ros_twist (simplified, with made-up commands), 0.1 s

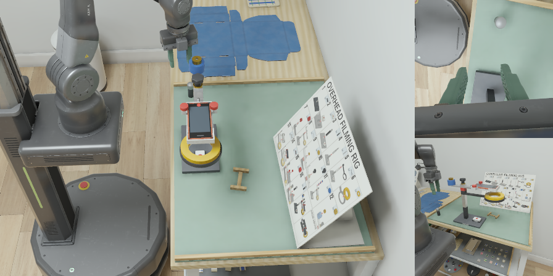R 371 148 219, 0 -1 -100, 96 26 0, 46. Base. Camera 411 -1125 1285, 2 66 -75, 100 -4 -1

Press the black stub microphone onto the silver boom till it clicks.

twist: {linear: {x: 0.071, y: 0.141, z: -0.150}, angular: {x: 0.00, y: 0.00, z: 0.00}}
gripper: {position: 0.046}
cmd_vel: {linear: {x: 0.000, y: 0.000}, angular: {z: 0.00}}
